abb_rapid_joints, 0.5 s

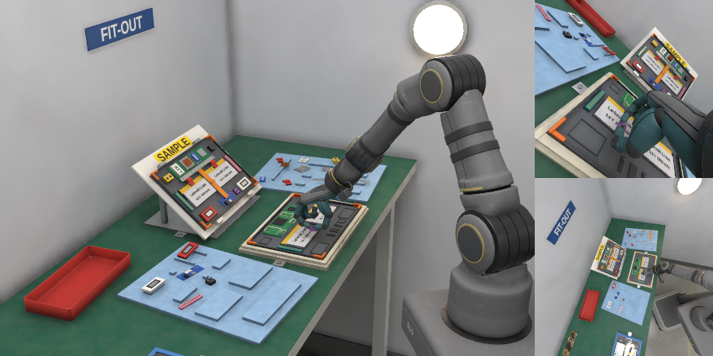R joints 74 24 3 114 63 25 -89, 280 -394 44, 4 5 -100, 81 -59 0, 5, tips 15 26 91, 16 48 92, 6 38 53. Torso joints 494. Base. Camera 559 901 764, -13 -90 -41, -99 15 -3
MoveAbsJ [74.4,24.5,3.4,113.8,63.0,24.8,-89.1], vmax, fine, tool0;
g_MoveTo 4.5;
Set_thumb [14.6,25.8,90.9];
Set_index [15.8,47.8,91.7];
Set_middle [5.7,38.0,53.0];
Set_torso [494.5];
Set_base [0.0,0.0,0.0];

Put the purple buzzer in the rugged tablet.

MoveAbsJ [83.1,35.1,-1.8,99.0,57.7,37.3,-93.9], vmax, fine, tool0;
g_MoveTo 0.0;
Set_thumb [15.0,31.9,88.4];
Set_index [16.7,42.2,88.8];
Set_middle [5.7,37.5,53.6];
Set_base [0.1,0.1,0.0];
